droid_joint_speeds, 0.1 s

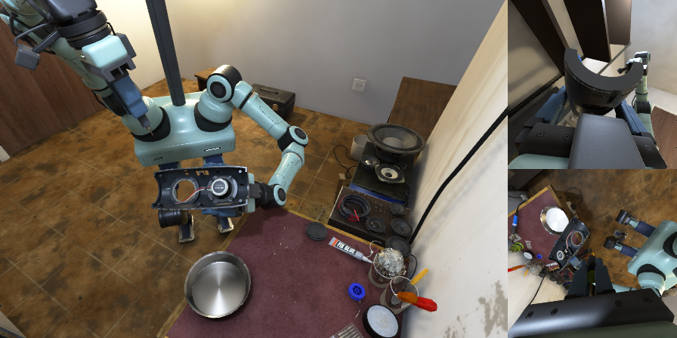R joints -12 14 32 63 -22 100 -86, 351 -62 390, -1 21 -98, -86 -50 -10, 15. L joints 52 97 93 97 22 43 -84, 432 46 220, 24 -74 63, -81 21 56, 88. Torso joints 14. Camera 823 35 624, -71 20 -67, 27 96 -1

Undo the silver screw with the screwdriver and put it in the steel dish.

[0.02, -0.20, -0.29, 0.07, 0.17, 0.04, 1.79, 1.00, -0.03, -0.13, -0.12, -0.20, 0.24, -0.35, 0.39, 0.17, 0.000]
